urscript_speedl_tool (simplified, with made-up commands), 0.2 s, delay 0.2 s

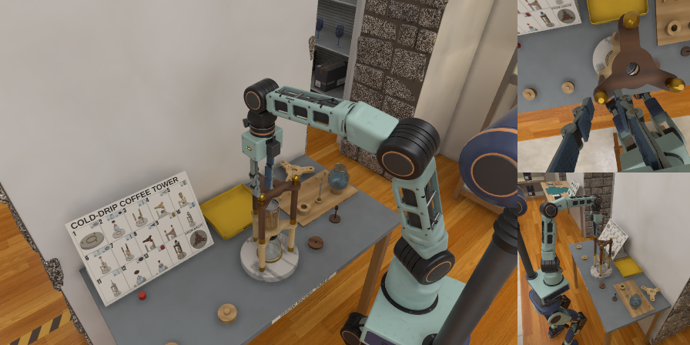R 6 680 798, 0 100 0, 72 0 70, 37. Base. Camera 1846, 0 62 78, 100 1 0

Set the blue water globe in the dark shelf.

speedl(in_tool([0.072, 0.228, 0.035, 0.00, 0.02, 0.06]), a=5)
rq_move(158)
set_base([0.000, 0.000, 0.00])
